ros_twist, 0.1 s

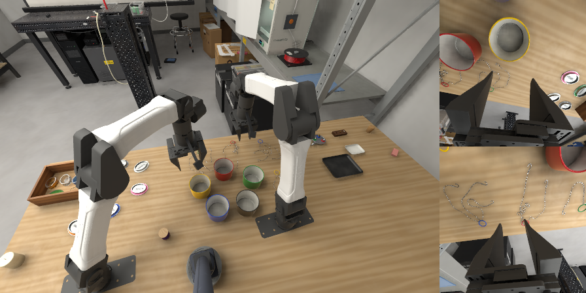R 398 -272 89, 4 0 -100, 2 100 1, 44. L 304 -22 109, 1 1 -100, -3 100 1, 75. Camera -85 -21 643, 63 -18 -75, -27 -96 0

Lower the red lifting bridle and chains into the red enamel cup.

right_twist: {linear: {x: 0.175, y: 0.078, z: -0.094}, angular: {x: -0.02, y: 0.12, z: -0.10}}
right_gripper: {position: 0.041}
left_twist: {linear: {x: 0.069, y: 0.056, z: 0.000}, angular: {x: 0.00, y: 0.00, z: 0.22}}
left_gripper: {position: 0.075}
